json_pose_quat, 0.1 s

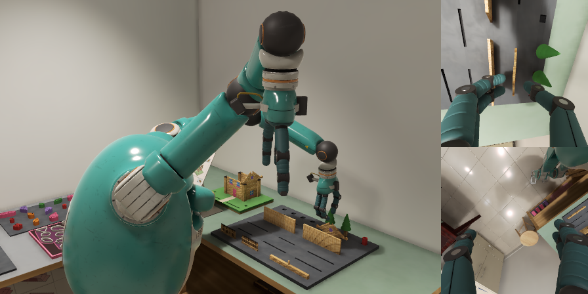R 307 -437 525, 0 0 -100, 0 100 0, 126, tips 0 -75 146, 12 74 147, -12 74 147. L 593 257 124, 12 11 -99, 76 63 16, 30, tips 0 24 146, 12 -23 146, -12 -23 146. Base. Camera 200 -1184 789, 1 96 -28, 100 -1 0
{"right": {"position": [0.307, -0.437, 0.525], "rotation": [0.002, 0.000, 1.000, 0.000], "gripper": 0.126, "thumb": [0.000, -0.075, 0.146], "index": [0.012, 0.074, 0.147], "middle": [-0.012, 0.074, 0.147]}, "left": {"position": [0.593, 0.257, 0.124], "rotation": [0.034, 0.426, 0.901, 0.076], "gripper": 0.030, "thumb": [0.000, 0.024, 0.146], "index": [0.012, -0.023, 0.146], "middle": [-0.012, -0.023, 0.146]}, "base": [0.000, 0.000, 0.000]}

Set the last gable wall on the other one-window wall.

{"left": {"position": [0.599, 0.254, 0.111], "rotation": [0.036, 0.428, 0.900, 0.077], "thumb": [0.000, 0.024, 0.145]}}
